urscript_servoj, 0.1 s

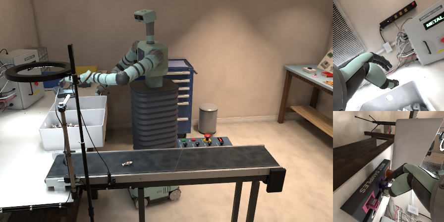R joints 26 43 -56 105 12 -40 0, 472 -131 940, 73 -19 -65, 25 97 0, 6, tips 13 26 105, 15 50 105, 5 38 53. L joints 64 40 -65 84 19 -40 101, 652 64 1144, 49 -39 -78, -84 4 -54, 37, tips 12 -14 105, 20 -63 105, 6 -64 106. Torso joints 405. Base. Camera 627 2041 1754, -32 -86 -39, -94 35 1
servoj([0.4484, 0.7568, -0.9838, 1.8314, 0.2016, -0.6957, 0.0053]) # right
rq_move(237) # right
set_thumb([0.013, 0.026, 0.105]) # right
set_index([0.015, 0.050, 0.105]) # right
set_middle([0.005, 0.038, 0.053]) # right
servoj([1.1180, 0.7046, -1.1350, 1.4602, 0.3379, -0.7040, 1.7609]) # left
rq_move(139) # left
set_thumb([0.012, -0.014, 0.105]) # left
set_index([0.020, -0.063, 0.105]) # left
set_middle([0.006, -0.064, 0.106]) # left
set_torso([0.405])
set_base([0.000, 0.000, 0.0000])

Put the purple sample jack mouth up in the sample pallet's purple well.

rq_move(255) # right
set_thumb([0.014, 0.030, 0.104]) # right
set_index([0.015, 0.046, 0.104]) # right
set_middle([0.005, 0.038, 0.052]) # right
servoj([1.1176, 0.7046, -1.1347, 1.4606, 0.3370, -0.7044, 1.7612]) # left
set_base([0.000, 0.000, -0.0004])
